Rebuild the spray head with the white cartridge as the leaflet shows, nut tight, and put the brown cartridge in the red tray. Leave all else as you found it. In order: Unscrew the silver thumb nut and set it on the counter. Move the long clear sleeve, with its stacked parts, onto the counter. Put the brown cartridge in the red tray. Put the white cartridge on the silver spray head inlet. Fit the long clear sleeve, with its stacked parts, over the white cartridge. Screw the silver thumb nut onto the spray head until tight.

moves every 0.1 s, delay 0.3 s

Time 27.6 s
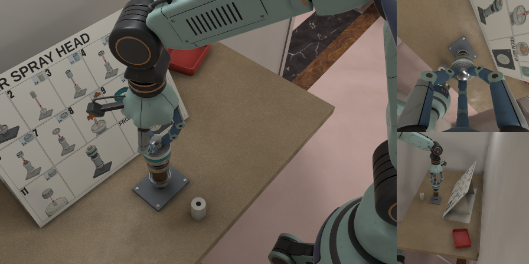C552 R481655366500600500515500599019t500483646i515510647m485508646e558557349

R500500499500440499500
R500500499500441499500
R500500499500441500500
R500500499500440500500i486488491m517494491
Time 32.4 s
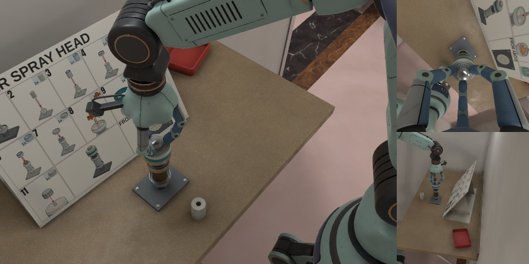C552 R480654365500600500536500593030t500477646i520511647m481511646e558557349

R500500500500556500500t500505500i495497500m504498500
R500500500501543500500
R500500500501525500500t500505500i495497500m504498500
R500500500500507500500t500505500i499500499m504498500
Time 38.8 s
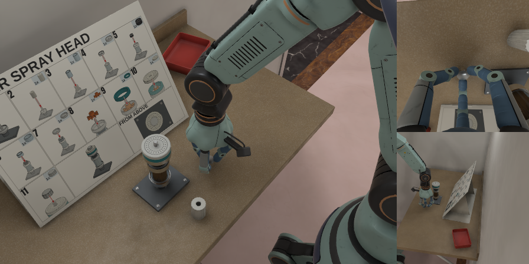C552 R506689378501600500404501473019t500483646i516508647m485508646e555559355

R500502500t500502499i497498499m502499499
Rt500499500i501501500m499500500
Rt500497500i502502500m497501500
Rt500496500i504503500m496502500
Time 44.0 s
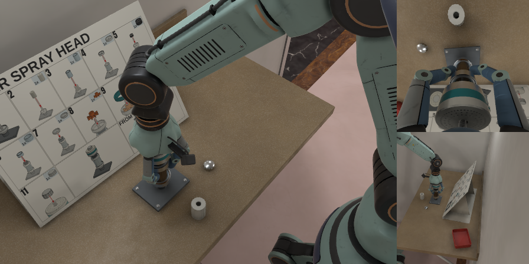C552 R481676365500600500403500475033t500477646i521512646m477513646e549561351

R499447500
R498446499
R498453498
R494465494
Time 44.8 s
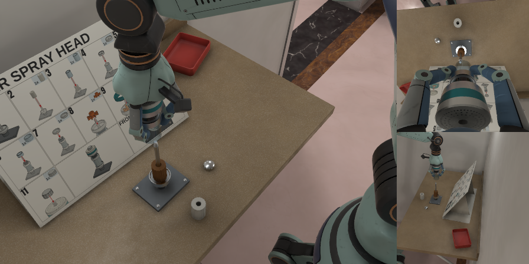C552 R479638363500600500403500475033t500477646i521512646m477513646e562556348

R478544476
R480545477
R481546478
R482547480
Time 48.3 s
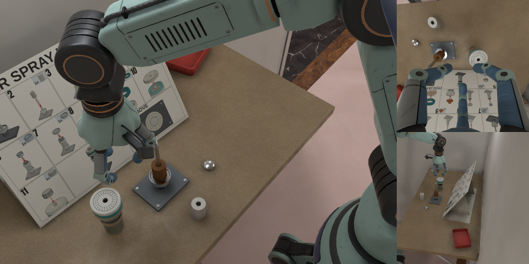C552 R468648352499600500403499475046t500469646i527515646m474515646e549561347

R513528514
R505542506
R501549502
R501547500
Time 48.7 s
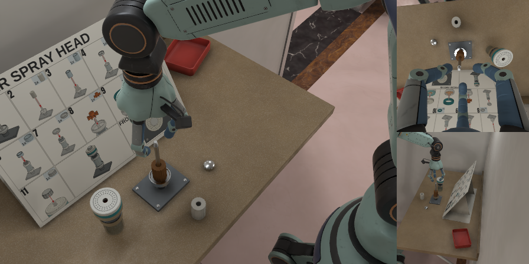C552 R480650364499600499403499475045t500469646i526515647m474515647e559557349

R501539499t500504501i495497500m505497500
R500527499
R500515500t500505500i495497500m505497500
R501507500t500506500i495497500m505497500
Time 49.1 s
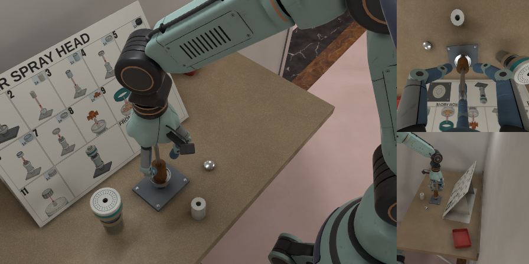C552 R481670365500600500403500475045t500469646i526515647m474515647e552560351

Rt500506500i495497500m505497500
Rt500506500i495497500m505497500
Rt500506500i495497500m501500500
Rt500506500i499500500m500500499
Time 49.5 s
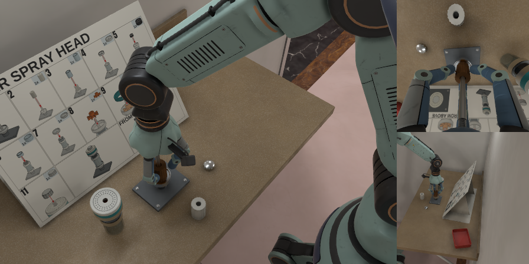C552 R481676365500600500403500475031t500476647i520512647m480512647e548561352

R500500500t500505498i493496497m509495496
Rt500509495i487492493m516490492
R499497500t500510494i485491491m518489491
R500487500i485492492m516490492
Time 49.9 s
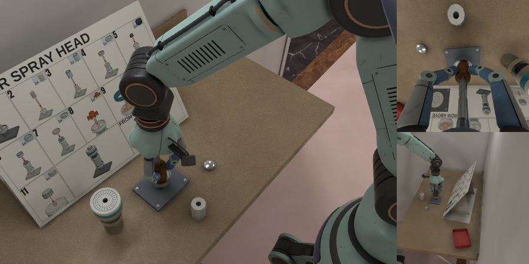C552 R481676365500600500403500475027t500481648i518511648m480512648e548561351

R500475500
R500461500i486493493m515491493
R499450500
R500447500t500512495i484493492m517490492
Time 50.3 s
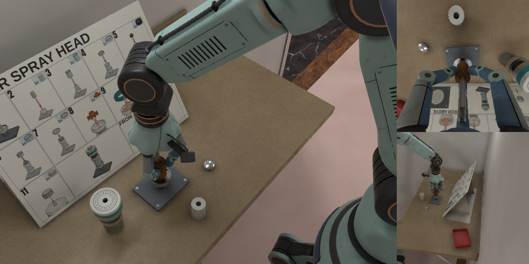C552 R480672365500600500403500475024t500480646i517509646m482511647e550561351

R500448501t500513494i482491490m519489490
R502456505t500515493i480490489m520488489
R506470513
R513486528
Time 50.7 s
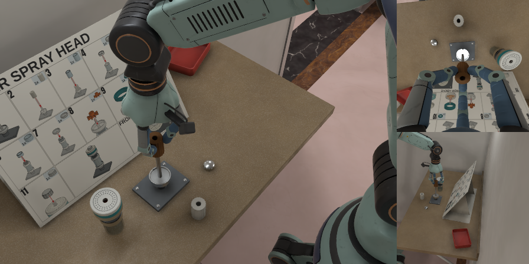C552 R481651365500600500403500475024t500480646i517509646m482510647e559557349

R520500540t500514493i481491489
R523510546t500511495i485493492m515491492
R523516547t500512495i483492492m517490491
R520519549t500514494i481491490m519489490
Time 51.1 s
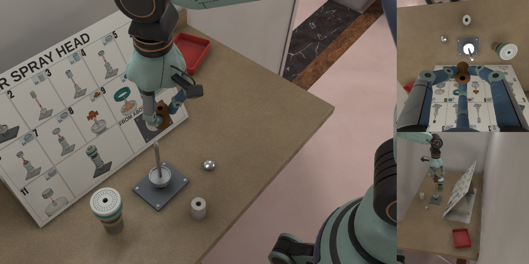C552 R485640374500600500403500475024t500481646i517509646m482510647e564555348

R516518549t500515493i480490489m521488488
R512518553
R508518554
R504517554m520488489
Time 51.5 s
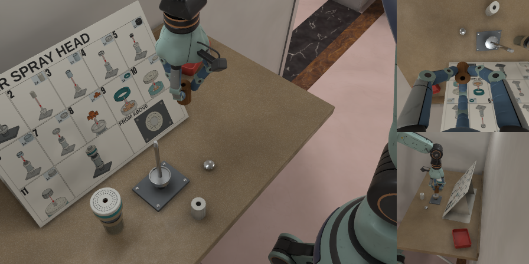C552 R494646394499600499403499475024t500481646i517509646m482511647e564556351

R501516553
R499516554
R496515555
R494515554
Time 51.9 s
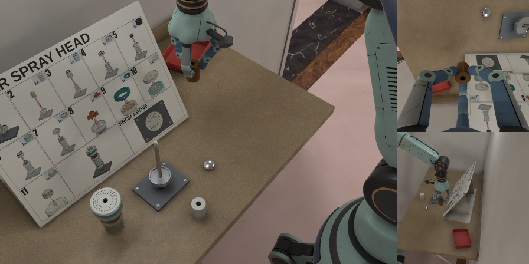C552 R497654418500600499403499475023t500481646i517509646m482511647e557560361

R493515553
R493516554
R493517553
R493519551501500500500
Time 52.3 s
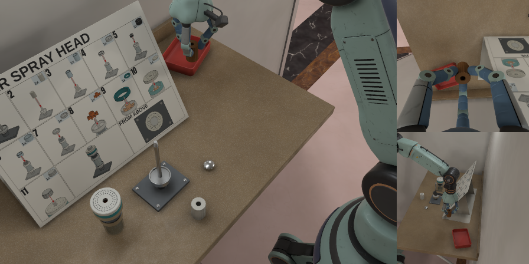C552 R496660441500600499403500475023t500481646i517509646m482511647e549569376

R493519544
R495518531
R497515518
R498508507t500514493i480491489m519488489
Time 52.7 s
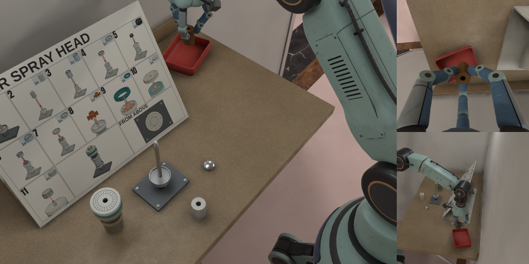C552 R494667464500600499403500475023t500481646i517509646m482511647e542585393

R499503502t500510496i485494493m514491493
hold
hold
R500506499
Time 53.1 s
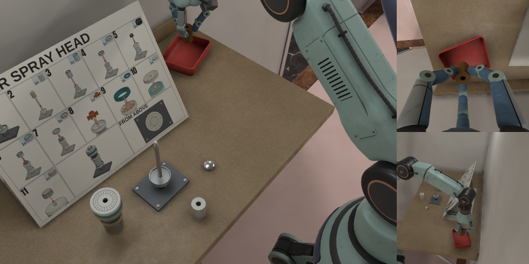C552 R493672471500600500403500475023t500481646i517510646m482511647e540594400

R500514499
R499522500
R499526500
R500522500
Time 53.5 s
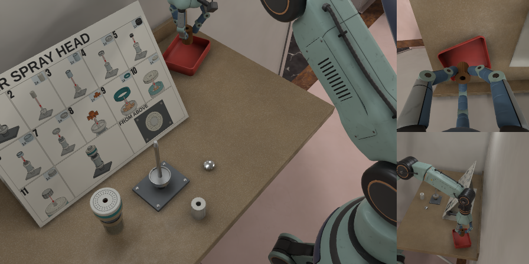C552 R493674471500600500403500475024t500480646i517510646m482510647e540594400

R500515500
R501509500
R500506500t500508497i489496495m511493495
R500503500t500503499i496498499m504498499
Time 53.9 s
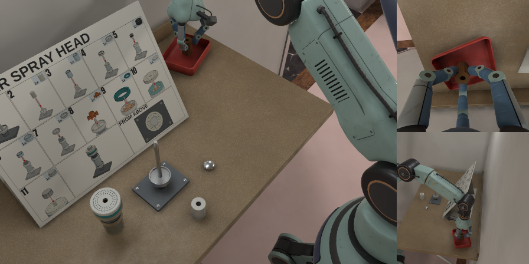C552 R492683471500600500403500475024t500480646i517510646m482510647e539597402

R500502500t500499500i501500500m499501500
Rt500497500i503502500m497502500
Rt500495500i504503500m496502500
Rt500492499i507504499m494503499
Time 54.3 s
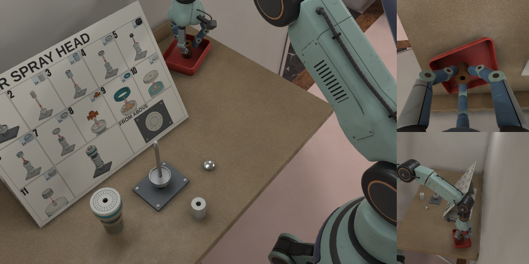C552 R492686471500600500403500475025t500480647i517510647m481511647e539598402

Rt500495500i505503500m496502500
Rm498501500
hold
hold
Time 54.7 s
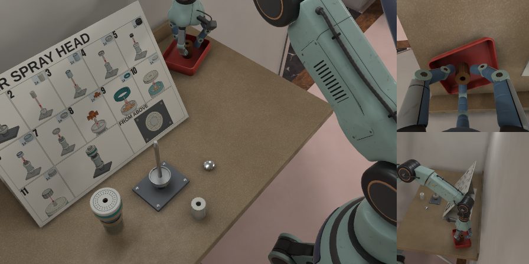C552 R492686471500600500403500475037t500473646i523513646m476513647e539598402

R500490500t500497500i503502500m498502500
R500479499
R502471492i502501500
R505469482
R508474467
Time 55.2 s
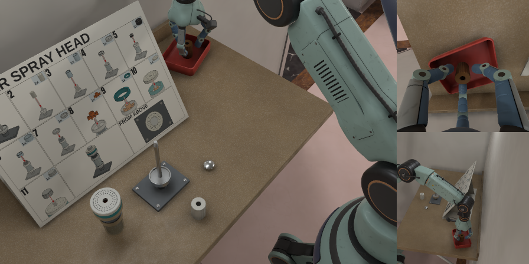C552 R492684471500600500403500475041t500471647i525514647m475514647e539597402

R511482456
R512489451
R512494448
R513498448
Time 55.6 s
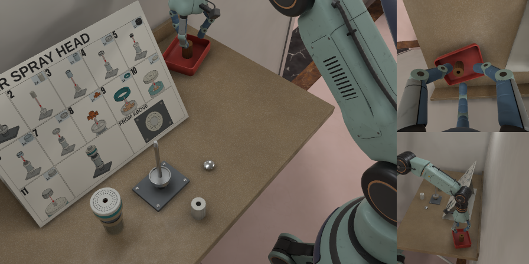C552 R494672463500600500403500475046t500469647i527515647m473516647e542586394

R512501449
R511502449
R511503448
R509503448
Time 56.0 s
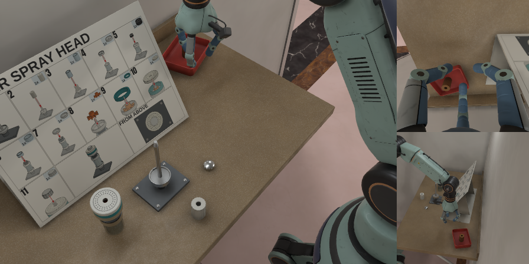C552 R500669440500600501403500475046t500469647i527515647m473516647e548571378

R507503448
R505503448
R503504448
R501504448
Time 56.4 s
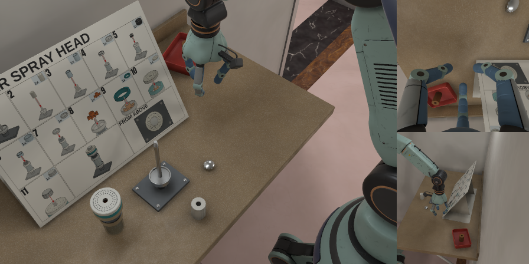C552 R504671418500600501403500475046t500469647i527515647m473516647e555562365

R499504447
R498504447
R497504447
R495504448
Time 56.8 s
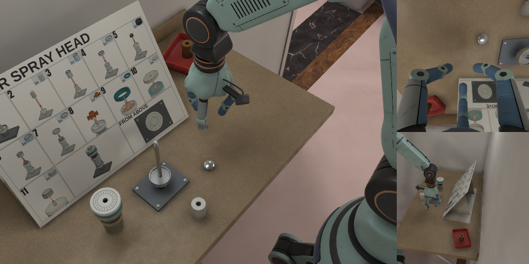C552 R506673395500600501403500475046t500469647i527515647m473516647e561557354

R493505449
R492505450
R492504453
R493503464
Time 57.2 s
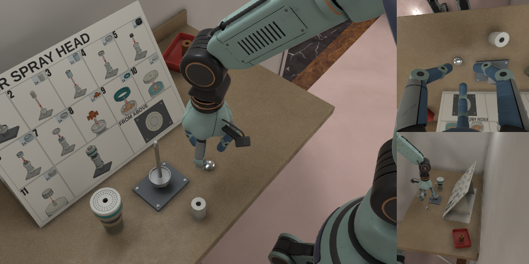C552 R504674372500600501403501475046t500469647i527515647m473516647e565555349

R495502476
R497501488
hold
hold
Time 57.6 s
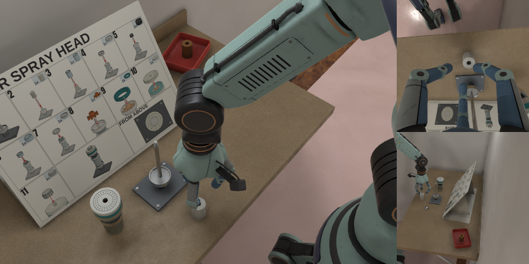C552 R501676352500600501403501475046t500469647i527515647m473516647e564555347

R499500500
hold
hold
R501507501
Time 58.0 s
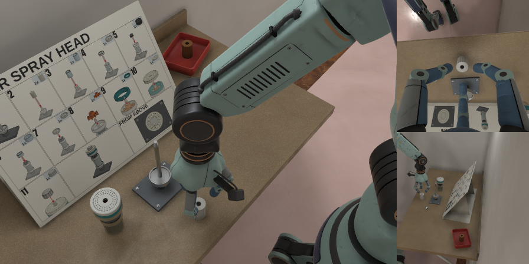C552 R500676349500600500403500475046t500469647i527515647m473516647e564555347

R501514501
R501519500
R501520500t500505500i495497500m505497500
R500516500
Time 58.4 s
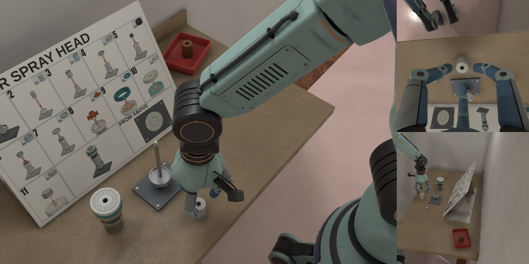C552 R500678349500600500403500475046t500469647i527515647m473516647e563555347

R500510500t500505500m505497500
Rt500505500i495497500m505496500
R500501500t500505500i495497500m505497500
Rt500505500i495497500m505497499
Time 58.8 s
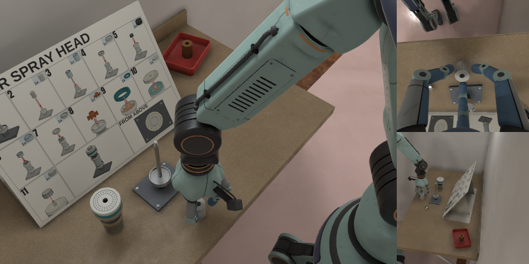C552 R500686349500600500403500475037t500473647i523513647m477514647e557557347

Rt500505500i495497500m506497499
Rt500503499i496498498m504497498
Rt500508496i489494494m511493494
R500499500t500513493i483490490m518489490
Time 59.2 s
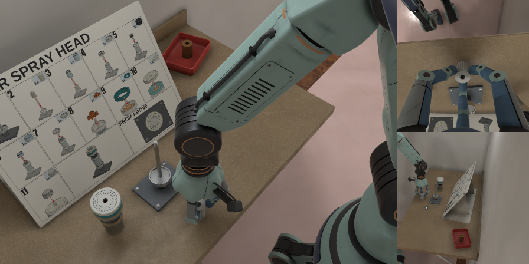C552 R500687349500600500403500475027t500478647i519511647m482511647e556558347

R500491500t500515493i481489489m520489489
R500481500m519489489
R499469501
R498459502i481490490
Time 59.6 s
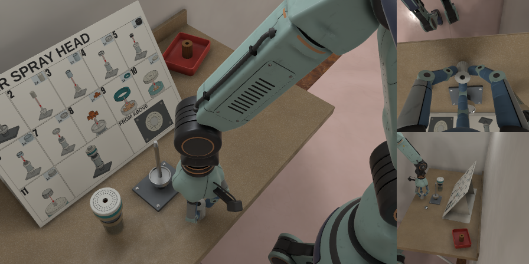C552 R500686349500600500403500475024t500480646i517510646m483510646e556558347

R496454503500500500500m518489490
R493453505
R488453509
R483455513
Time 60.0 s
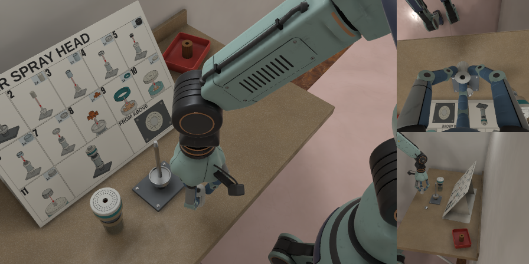C552 R500671350500600500403500475023t500480646i517509646m484510646e566555346

R478462518
R473469522
R469477524
R470486523
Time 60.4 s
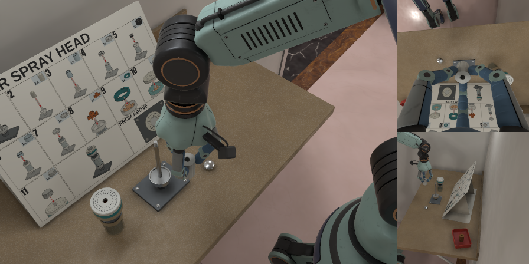C552 R494651354500600500403500475023t500480646i517509646m484510646e573553346

R478497517
R488505509
R495505504
hold
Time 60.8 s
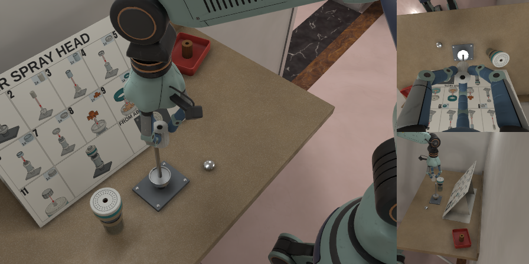C552 R482642364500600499403500475023t500480646i517509646m484510646e565555347

hold
hold
R500506500
R500511500
R500514500
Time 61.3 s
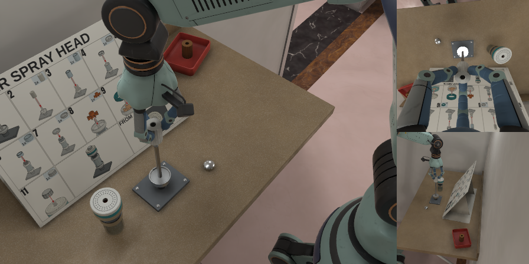C552 R480643365500600500403500475023t500480646i517509646m484510646e561556348

R500518500
R501527500i481491490m517488490
R500536500
R500542500
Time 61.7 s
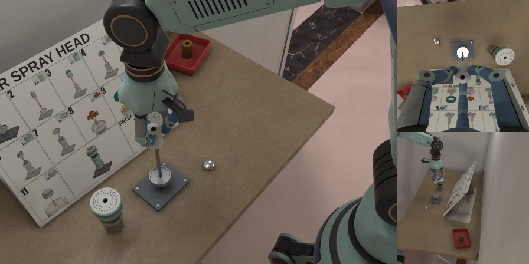C552 R480647366500600500403500475023t500480646i517509646m484510646e560556349

R500543500
R500536500
R500529500
R500518500
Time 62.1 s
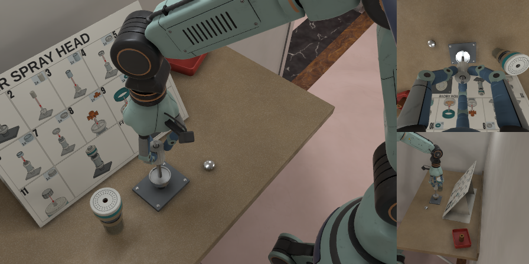C552 R480662366500600500403500475023t500480646i517510646m483509646e555559350

R501510500t500511495i486492493m514492493
R501504500t500504499i495497498m505497498
R500501500t500499500i501501500m499500500
Rt500497500i503502500m497501500
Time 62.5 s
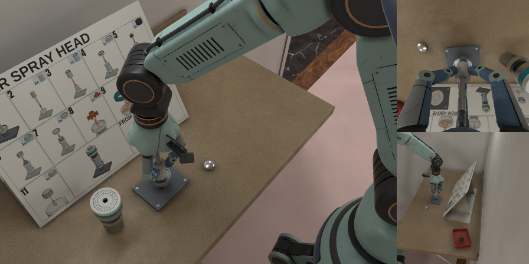C552 R480675366500600500403500475023t500480646i517510646m483509646e548561352

Rt500495500i504502500m496502500
Rt500493500i506503500m494504500
Rt500496500
Ri503502500m497502500
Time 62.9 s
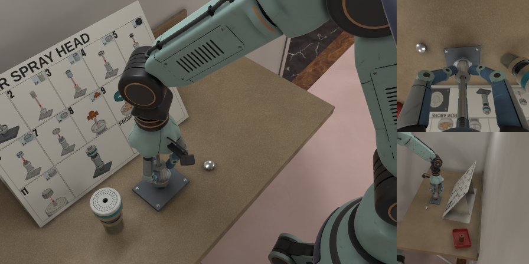C552 R480676366500600500403500475028t500478646i519511646m481510647e548562352

hold
hold
R500490500t500497500i503502500m497502500
R500477500t500494500i505503500m495503500
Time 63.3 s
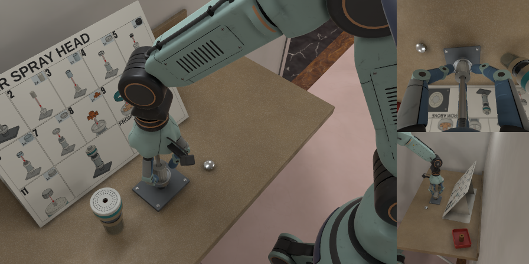C552 R480676366500600500403500475040t500472646i524514646m476514647e548562352

R500463500t500487500i511506500m489506500
R500453500i509505500
R499451499
R497455497
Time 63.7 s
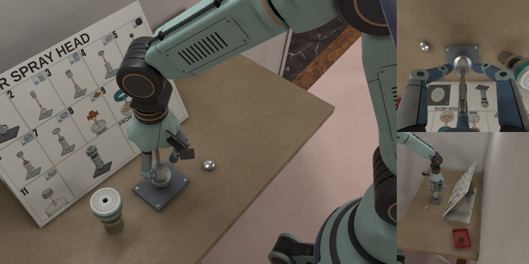C552 R480669366500600500403500475048t500468646i528516647m472516647e550560351

R489472489
R480489479
R472506471
R468519465
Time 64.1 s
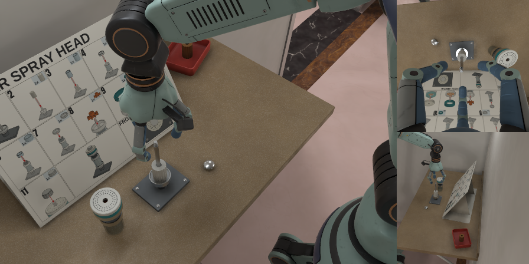C552 R479649364499600500403499475066t500459646i535520647m464520647e559557349

R467525464
R470526467
R477522475
R485515484
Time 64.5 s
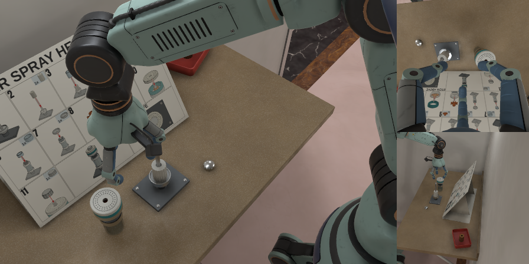C552 R467653352501600500403501475066t500459646i535520647m464520647e550560348

R493508492
R498503497
hold
hold
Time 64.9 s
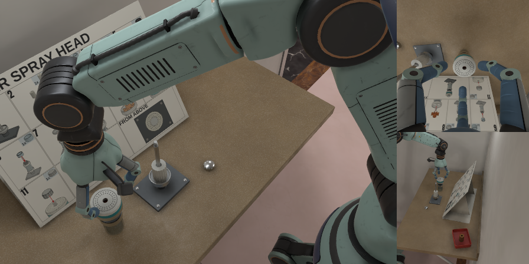C552 R458661342501600500403501475066t500459646i535520647m464520647e538566345

R500507501
R500516501
R500528500
R499535500
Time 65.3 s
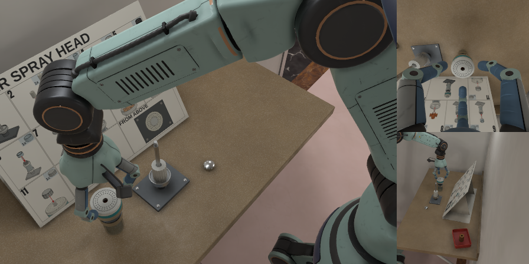C552 R458661342500600500403500475066t500459646i535520647m464520647e538566345

R500538500
R500533500t500505500i496498500m505498500
R500525500
R500517500t500505500i496498500m505498500
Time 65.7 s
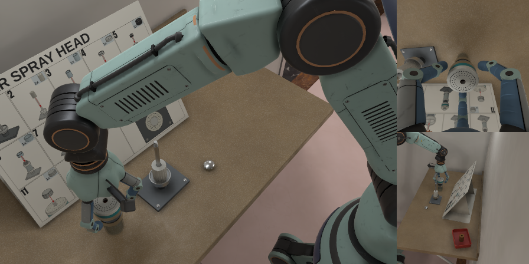C552 R458674342500600500403500475066t500459646i535520647m464520647e534569345

R501512500t500505500i496497500m505497500
R501510500t500505500i496497500m505497500
Rt500505500i496497500m505497500
Rt500505500i496498500m505497500
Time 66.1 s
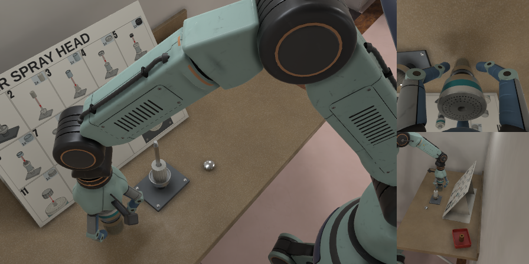C552 R458685342500600500403500475056t500464646i532518647m469518647e529573345

Rt500505500i495498500m505497500
R500500500t500505500i496498500m505497500
Rt500505500i496498500m505497500
Rt500505500i496498500m500500499
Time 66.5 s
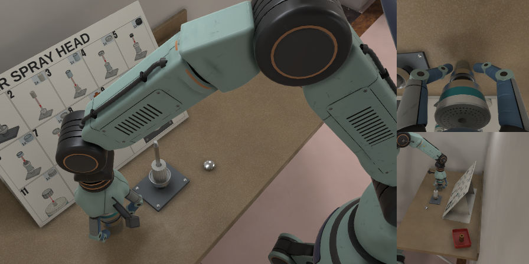C552 R458686342500600500403500475044t500471646i527515647m475515647e528574345

Rt500499500i496497500
Rt500505498i494496498m508495497
Rt500512495i486492493m518489493
Rt500515494i483490491m521488491
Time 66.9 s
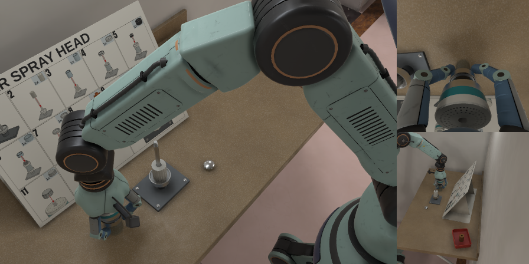C552 R458686342500600500403500475037t500474647i524514647m477513647e528574345

Rm519489491
Ri483492492
R500497500
R500489500
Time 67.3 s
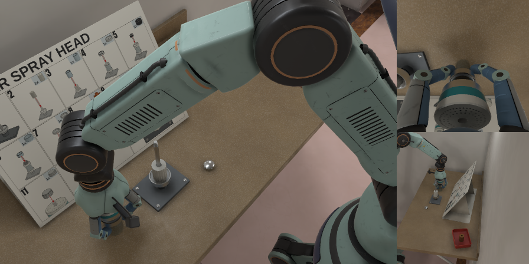C552 R458687342500600500403500475034t500475646i522512646m479512647e528574345

R501479501
R504467505
R508458509t500516494i482490491m520488490
R512456513t500518492i479489489m522487488
